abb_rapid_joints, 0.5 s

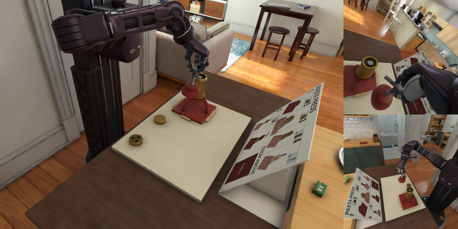R joints 136 65 -116 112 104 -63 15, 466 -214 1113, 0 0 -100, 86 51 0, 10, tips 12 27 104, 20 49 105, 4 49 105, -8 34 48, -18 34 44. Torso joints 627. Base. Camera 620 -891 1449, -25 75 -61, 93 36 7
MoveAbsJ [136.1,65.0,-115.9,111.7,103.9,-62.8,15.1], vmax, fine, tool0;
g_MoveTo 10.0;
Set_thumb [12.5,26.5,103.9];
Set_index [19.6,49.4,105.4];
Set_middle [4.2,48.9,105.3];
Set_ring [-8.2,34.2,48.1];
Set_little [-18.0,34.0,43.7];
Set_torso [627.3];
Set_base [0.0,0.0,0.0];

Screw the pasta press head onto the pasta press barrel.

MoveAbsJ [140.5,46.3,-113.3,113.2,101.4,-63.7,44.4], vmax, fine, tool0;
g_MoveTo 0.0;
Set_thumb [13.8,42.6,98.4];
Set_index [18.0,41.1,102.1];
Set_middle [4.6,40.8,101.3];
Set_ring [-8.2,34.3,47.9];
Set_little [-17.8,34.0,43.7];
Set_base [-0.1,-0.1,0.0];
